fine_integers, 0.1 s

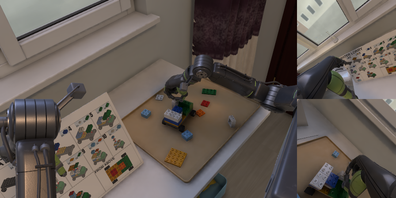R 510 -304 91, 1 1 -100, 100 -4 1, 0, tips 17 36 105, 19 52 106, 7 45 63, -10 43 56, -22 42 51. L 530 250 366, 0 0 -100, -100 0 0, 96, tips 15 12 123, 21 -106 124, 4 -106 125, -13 -107 122, -28 -104 102. Base. Camera 116 385 835, 45 -59 -67, -84 -53 -9
50960,-30414,9106,22607,21757,250,0,1749,3639,10451,1933,5249,10564,676,4519,6271,-1004,4322,5572,-2182,4168,5060,53007,25027,36640,22208,-22196,22,9600,1509,1200,12308,2108,-10564,12424,400,-10618,12530,-1252,-10691,12154,-2812,-10436,10222,0,0,0

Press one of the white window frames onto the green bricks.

50782,-30393,8542,22682,21876,1,21,1967,5382,9502,2252,3700,9617,676,4522,6263,-1037,4264,5596,-2143,4169,5058,53200,24929,36578,22212,-22198,-8,9600,1509,1200,12309,2108,-10564,12424,400,-10618,12530,-1252,-10691,12153,-2812,-10436,10222,10,0,5
